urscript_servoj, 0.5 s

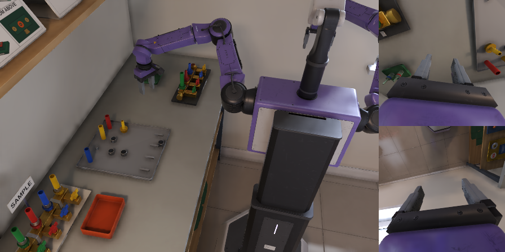R joints 136 10 54 68 106 107 -171, 544 -59 291, 0 0 -100, 0 100 0, 94. L joints 121 15 -84 98 89 -86 -21, 237 674 137, 3 3 -100, -89 46 -1, 50. Torso joints 736. Base. Camera -910 156 1046, 71 19 -68, 26 -97 -1
servoj([2.3653, 0.1752, 0.9479, 1.1919, 1.8483, 1.8732, -2.9912]) # right
rq_move(0) # right
servoj([2.1041, 0.2630, -1.4721, 1.7184, 1.5509, -1.4942, -0.3693]) # left
rq_move(120) # left
set_torso([0.736])
set_base([0.000, 0.000, 0.0000])

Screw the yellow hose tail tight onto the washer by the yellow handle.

servoj([2.3652, 0.1752, 0.9479, 1.1930, 1.8481, 1.8726, -2.9902]) # right
servoj([2.1182, 0.5769, -1.5710, 1.6331, 1.5559, -1.4846, -0.4984]) # left
set_base([0.000, 0.000, -0.0001])
